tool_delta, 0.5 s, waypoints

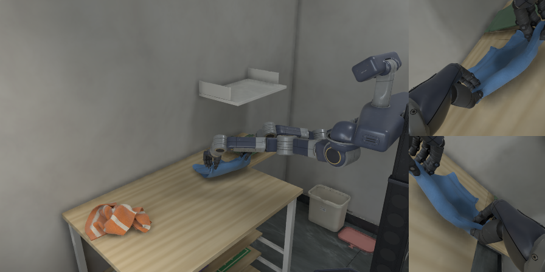R 192 838 1649, -9 99 9, -70 -13 70, 4, tips 15 37 124, 22 55 127, 4 57 124, -13 51 122, -27 50 109. L 30 840 1557, -4 99 12, 28 12 -95, 1, tips 16 -41 123, 21 -58 126, 3 -56 126, -13 -50 122, -28 -50 109. Base. Camera 1735, -1 39 92, 100 3 0

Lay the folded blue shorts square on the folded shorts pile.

R501499478500500500496t506541477i497472487m501491496r500499499l500500500 L500502477500500500499t504464480i498527488m502514493r501502500l501501500 B500500500
